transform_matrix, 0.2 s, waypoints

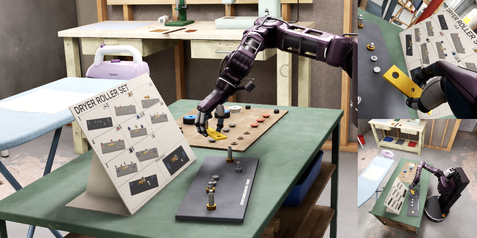R 503 -59 122, 0 -1 -100, 91 41 0, 27, tips 12 20 104, 19 59 105, 5 59 105, -9 36 47, -18 35 43. Base. Camera 506 1541 609, 5 -96 -27, -100 -4 -5
matrix: -0.413 0.911 0.001 0.503 0.911 0.413 -0.008 -0.059 -0.008 -0.002 -1.000 0.122; gripper: 0.027; thumb: 0.012 0.020 0.104; index: 0.019 0.059 0.105; middle: 0.005 0.059 0.105; ring: -0.009 0.036 0.047; little: -0.018 0.035 0.043
base: 0.000 0.000 0.000

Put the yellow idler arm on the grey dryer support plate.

matrix: -0.418 0.908 0.002 0.501 0.908 0.418 -0.004 -0.052 -0.005 0.000 -1.000 0.122; gripper: 0.012; thumb: 0.015 0.041 0.098; index: 0.019 0.048 0.102; middle: 0.004 0.048 0.102; ring: -0.008 0.035 0.048
